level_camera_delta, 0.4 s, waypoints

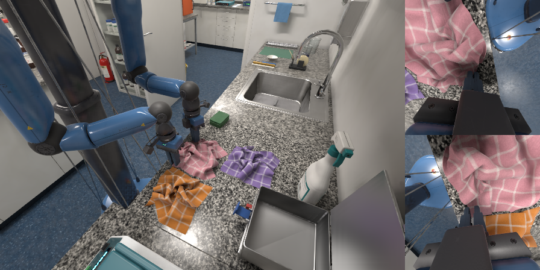R -106 566 486, 12 99 -6, 89 -14 -44, 10. L -27 566 618, 9 99 -11, -60 14 79, 2. Base. Camera 580, 0 66 75, 100 -1 0

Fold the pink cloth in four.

R503506497499500500495 L503506497500500500503 B500500500
